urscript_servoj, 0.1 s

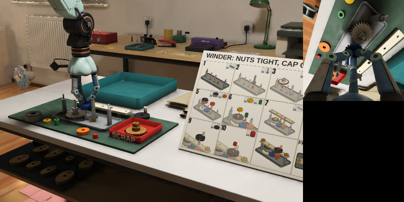R joints 1 33 103 2 35 -6, 488 -1 88, 2 2 -100, 100 7 2, 10, tips 0 -12 146, 12 7 147, -12 7 147. Torso joints 276. Base. Camera -369 -826 460, 80 52 -31, 54 -84 -1
servoj([0.0107, 0.5838, 1.7976, 0.0373, 0.6029, -0.1130])
rq_move(237)
set_thumb([0.000, -0.012, 0.146])
set_index([0.012, 0.007, 0.147])
set_middle([-0.012, 0.007, 0.147])
set_torso([0.276])
set_base([0.000, 0.000, 0.0000])

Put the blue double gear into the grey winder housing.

servoj([0.0107, 0.5943, 1.7976, 0.0378, 0.5916, -0.1136])
rq_move(255)
set_thumb([0.000, -0.007, 0.144])
set_index([0.003, 0.003, 0.142])
set_middle([-0.004, 0.003, 0.143])
